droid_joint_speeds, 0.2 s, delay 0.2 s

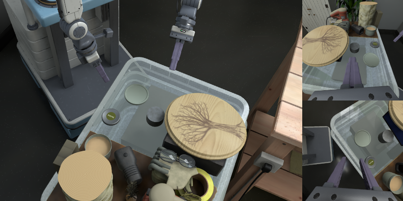R joints 9 27 144 81 17 11, 576 -164 861, 15 26 -95, 98 -18 11, 44. L joints 4 43 137 125 53 5, 690 54 880, 51 -62 -59, -74 -67 6, 0. Torso joints 697. Camera 1211 -491 1807, -40 36 -84, 57 82 8

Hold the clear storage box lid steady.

[-0.36, 0.33, 0.01, 1.61, 0.29, -0.28, 0.45, -0.52, 0.21, -0.39, 0.45, -0.51, 0.04, 1.00, 0.000]
